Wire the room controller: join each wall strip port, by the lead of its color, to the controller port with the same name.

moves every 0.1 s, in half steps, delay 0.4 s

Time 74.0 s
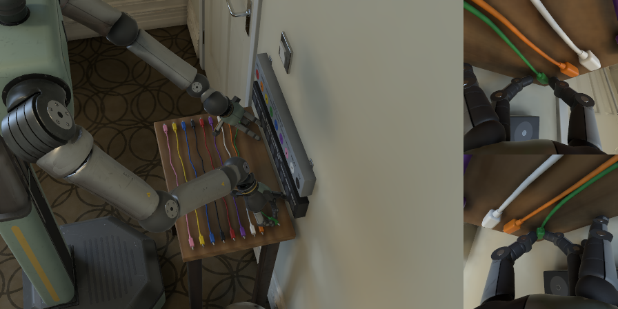C554 R538880464553582478541499591006t500486644i523589640m500510645r477580645e457787417 L514880565537582543424500565025t500522645i523397629m500480646r477398630e419786570

Lm500504500
Lt500494500m500505500
Lt500494500m500504500
Lt500494500m500505500
Lt500494497i500501501m500509496r500499500
Lt500482490i500505504m500528485r500504503
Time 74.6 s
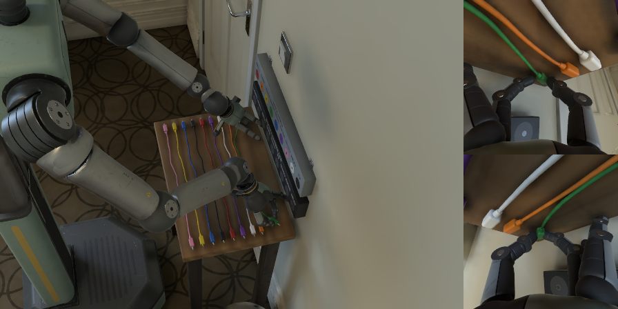C554 R538880464553582478541499591006t500486644i523589640m500510645r477580645e457787417 L514880565537582543424500565017t500518645i523397629m500483646r477399630e419786569

Lt500471482i500506505m500542471r500506505
Lt500469480i500506505m500544468r500508506
L496500499t500474485i500506505m500538475r500506504
L497500497t500480490i500506505m500531483r500505504
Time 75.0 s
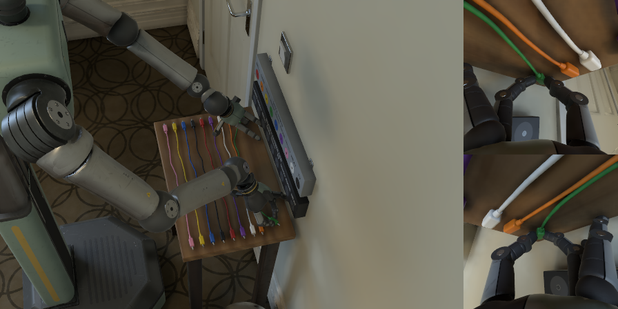C554 R538880464553582478541499591006t500486644i523589640m500510645r477580645e457787417 L514880565537582543424500565011t500514646i523397629m500485647r477398630e419786569

Lt500486493i500507505m500523489r500503502
L497498497t500487494i500507504m500521490
Lt500483492m500526487r500499499
L496500499t500479490i500506504m500531483r500499500
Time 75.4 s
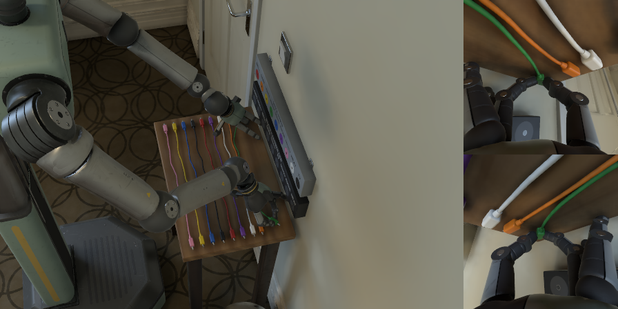C554 R538880464553582478541499591006t500486644i523589640m500510645r477580645e457787417 L514880565537582543424500565006t500512644i523404635m500488645r477410639e419786569

Lt500476487i500507504m500535479r500501500
L498500500t500473485m500538475
Lt500471482m500541471r500499499
Lt500469481i500507504m500543469
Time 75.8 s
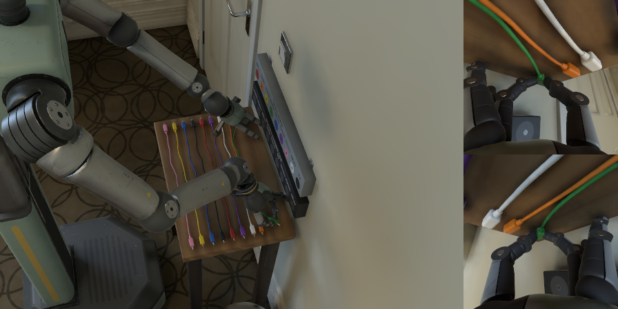C554 R538880464553582478541499591006t500486644i523589640m500510645r477580645e457787417 L514880564538582543424501565007t500513644i523410639m500488645r477413641e419786569

hold
Lt500470481i500507504
R491492496 L492492500
R484476496 L486474498
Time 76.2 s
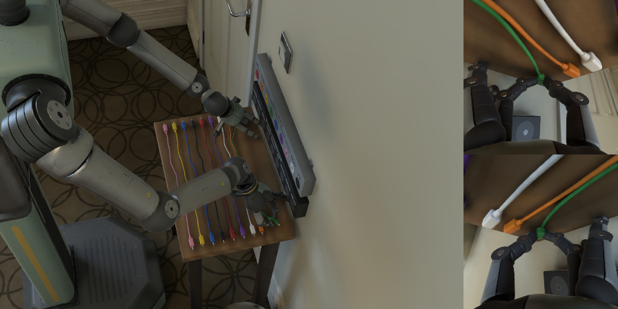C554 R538880464553582478541499591006t500486644i523589640m500510645r477580645e457787417 L514880564538582543424501565006t500512644i523412640m500488645r477417644e419786569

R476458496498498500500 L477456494502502500500
R468442498500496498500t500529483i500502499m500459471r500499500 L470444488500506498500t500475485i500504502m500538475r500496498
R455430499502490499500t500524487m500466479r500498501 L456434485499514498500t500480490i500504502m500531483r500497498
R443420504505484495500t500527485m500462475 L447422480497524497500t500479489m500532481e443484570
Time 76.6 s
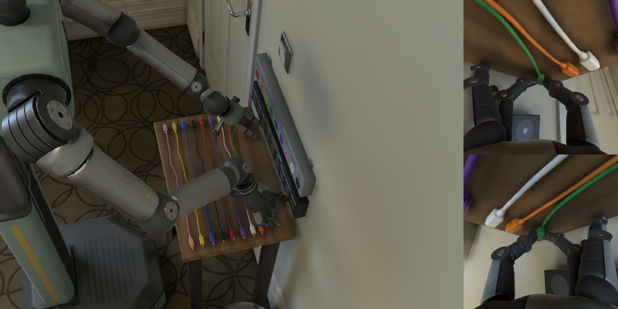C554 R537879464552582477541499591006t500486644i523587641m500510645r477580645e457787416 L513879564538582543424501565006t500512644i523416642m500488645r477416643e418786570

R436416507506482493500t500530482m500459470r500498500 L441418479495530497500t500476486m500536477r500497498e438476573
R434412508506480493500t500531481m500457468r500499500 L439418478495532497500t500473484i500501500m500540473r500501500e434476566
R438416515505480495500 L451428481495534497500t500470481m500543468
R448418526505480495500 L467440485493534496500r500502501
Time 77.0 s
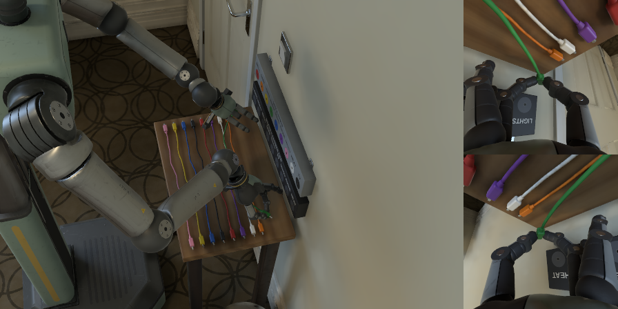C554 R529866464555582481535498593007t500486644i523587641m500510645r477579645e455787404 L506866561542582539429502571006t500512644i523421645m500488645r477414642e410786580

R460424537505480495500 L486458490493534494500r500504502
R472430546505480495500 L506476493495534495500
R478432554505478495500t500529483m500459471 L519486497495534497500t500473484m500540473
R481434559505478495500t500524487i500499501m500466479r500497501 L525492498493532496500t500478488i500502501m500534479r500504502
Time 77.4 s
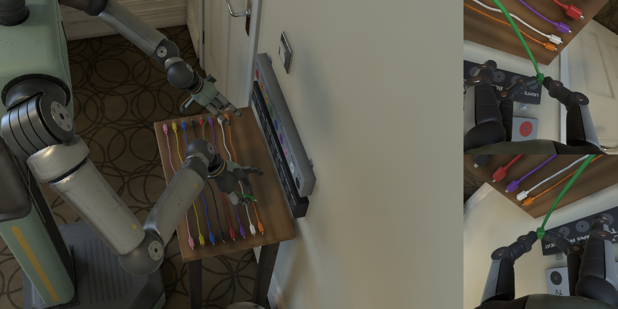C554 R516847467560579494521492598006t500486644i523588641m500510645r477577645e451783389 L495849557553582524450507586006t500512644i523423645m500488645r477415642e396780595

R483436558505480495500t500519491i500498501m500473486r500495502 L529500499493532494500t500483492i500505502m500527486r500505502
R486442554505480495500t500515494m500479490r500497501 L533506500493534494500t500487494i500503501m500521490
R494456542505484497500r500500501 L536518497495526497500i500501500
R503468530i500499500r500502499 L543534494499514498500t500484493i500498499m500524488
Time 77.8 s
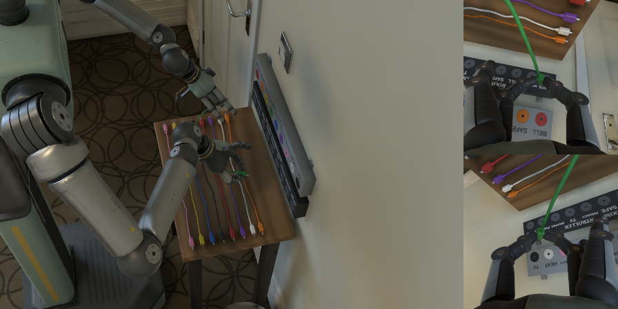C554 R510832478563577507504488599006t500486644i523588641m500510645r477577645e450782387 L497844555559580506473512595006t500512644i523422645m500488645r477418644e392774602

R512482519502496500500 L548548491t500486494m500521490
R514494510i500498501r500502499 L546552491t500484492i500498499m500524488
R512496503i500496502 L537544493500500500500t500480490i500498499m500528485
R508498500 L522530493t500477488m500532481r500499499
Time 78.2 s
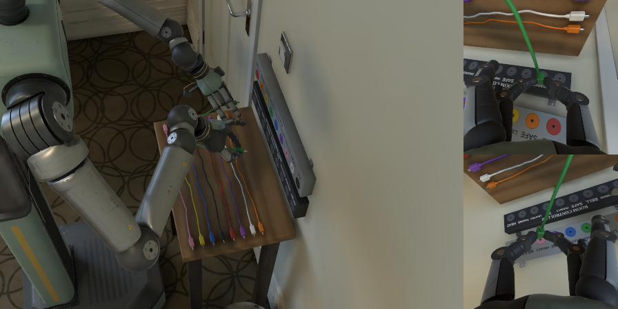C554 R508821489563575518491484598008t500485644i523586642m500510646r477575646e448786392 L505847555561578490494517598007t500513644i523426646m500488645r477423646e395772603

R504498499 L509516496t500478489m500531482r500500499
Lt500484492i500502501m500524488r500502501
Ri500498501 Lt500486494i500501501m500521490r500501501
hold
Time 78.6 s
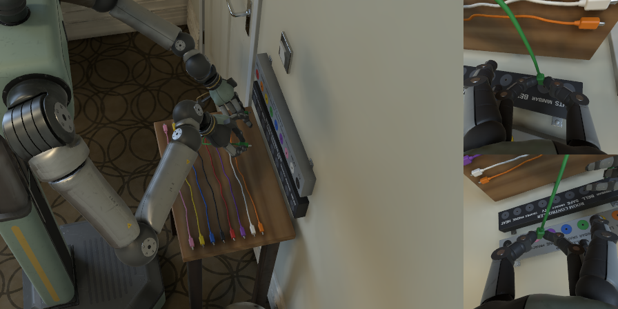C554 R511820492563575519490484598008t500485644i523583643m500510646r477577645e447789397 L514858553561578490495517598007t500513644i523423645m500488645r477423646e403777595

Li500499500r500499500
L500498498
L504496501
L513492505500498500500
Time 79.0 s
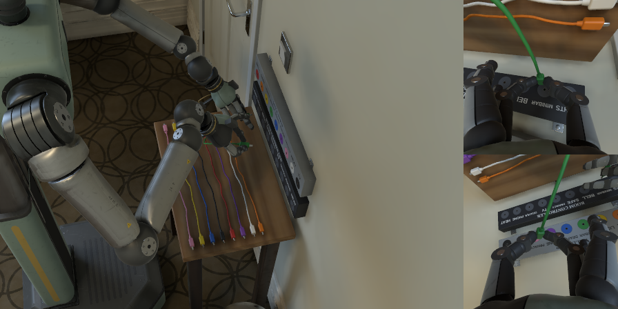C554 R511819492563575519490484598008t500485644i523581644m500510646r477577645e447789397 L515859553561578490495517598007t500513644i523424646m500488645r477424646e404778594

L518492509
L518492509500498500500
L517494506500498500500
L516496504
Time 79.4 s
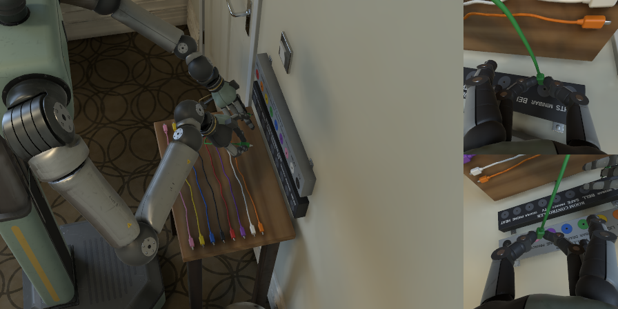C554 R512819492563575519490484598008t500485644i523580645m500510646r477577645e447789397 L516859553561578490495517598007t500513644i523423646m500488645r477423646e404778594

L514496502
L516496504
L519498505t500482491m500526487
L523498506t500479489m500530483r500499499
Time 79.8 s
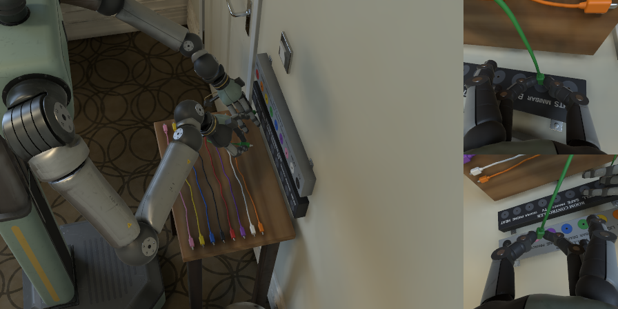C554 R512820492563575519490484598008t500485644i523580645m500510646r477577645e447789397 L520858555561578491493517598007t500513644i523423646m500488645r477423646e407778592

L525496506t500476487m500535479
L526496504t500474485m500539474
L523496506t500472483m500542470
Lt500471482m500544468
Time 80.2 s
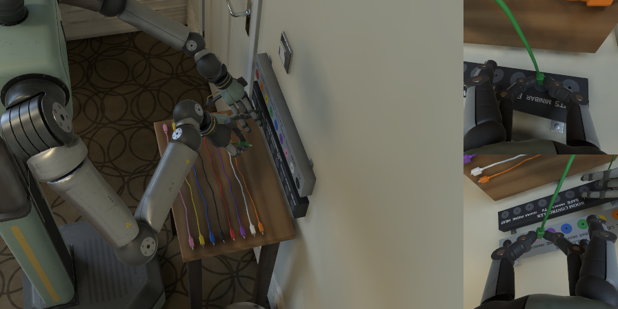C554 R511819492563575519490484598008t500485644i523580645m500510646r477577645e447789397 L522858555561579490494517598007t500512644i523423646m500488645r477423646e409777591

hold
hold
hold
hold
